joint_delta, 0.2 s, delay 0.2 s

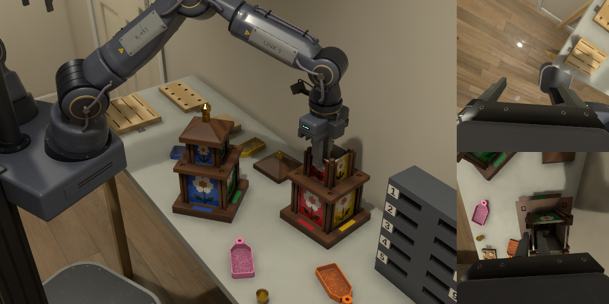R joints 37 40 -51 64 26 68 -156, 282 -698 193, -1 0 -100, 97 -25 -1, 16. L joints 6 8 -10 93 -19 74 -12, 401 382 334, 0 0 -100, 0 -100 0, 110. Torso joints 581. Base. Camera -635 -1119 885, 67 49 -56, 57 -82 -4

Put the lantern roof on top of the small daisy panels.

R498495498498497505501500 B500500500
